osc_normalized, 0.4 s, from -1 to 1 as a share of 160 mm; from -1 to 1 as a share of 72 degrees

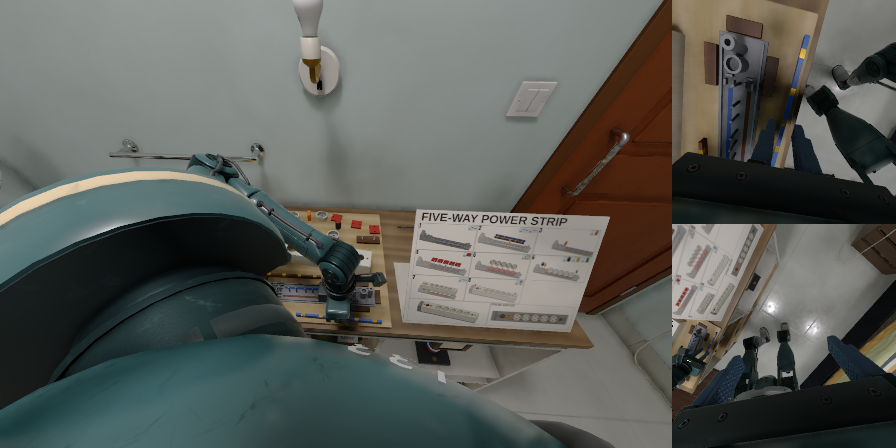R 367 -196 437, 0 0 -100, 0 -100 0, 110. L 255 233 54, 0 0 -100, -74 -67 0, 22. Base. Head 47 45. Camera 85 60 601, 48 52 -70, 73 -68 0

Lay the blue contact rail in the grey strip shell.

[0.000, 0.000, 0.000, 0.000, 0.000, 0.000, -1.00, -0.004, 0.000, -0.118, 0.000, 0.001, -0.003, 0.60, 0.000, 0.000, 0.000, 0.000, 0.000]
